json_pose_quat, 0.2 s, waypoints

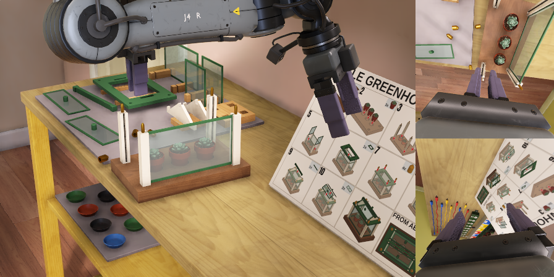R 405 -304 261, 32 -21 -92, 56 83 0, 94. L 99 81 197, 2 5 -100, 29 -96 -4, 20. Base. Camera -17 -1251 688, 18 89 -42, 98 -20 0
{"right": {"position": [0.405, -0.304, 0.261], "rotation": [0.187, 0.289, 0.937, -0.057], "gripper": 0.094}, "left": {"position": [0.099, 0.081, 0.197], "rotation": [0.021, -0.989, -0.144, -0.012], "gripper": 0.020}, "base": [0.000, 0.000, 0.000]}

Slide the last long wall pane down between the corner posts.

{"right": {"position": [0.406, -0.304, 0.261]}, "left": {"position": [0.153, 0.093, 0.199], "rotation": [0.040, -0.987, -0.153, -0.019]}}
